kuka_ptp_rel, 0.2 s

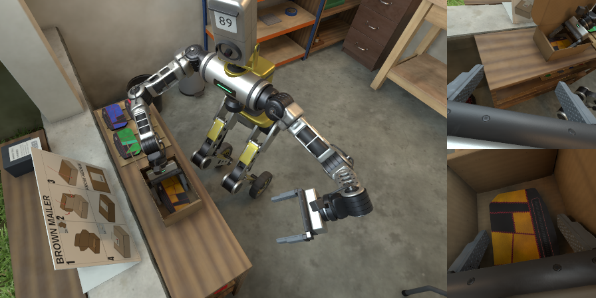R joints 71 18 -77 85 -101 52 -11, 511 90 758, 21 65 -73, 95 -30 0, 104. L joints 14 73 30 85 -68 96 -44, 410 469 971, 55 -61 -58, -74 -67 0, 110. Torso joints 228. Base. Camera 722 517 1681, -45 -37 -81, -66 75 2

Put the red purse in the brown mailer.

R: PTP_REL {A1 2.68, A2 1.73, A3 1.64, A4 2.83, A5 1.81, A6 2.95, A7 1.54}
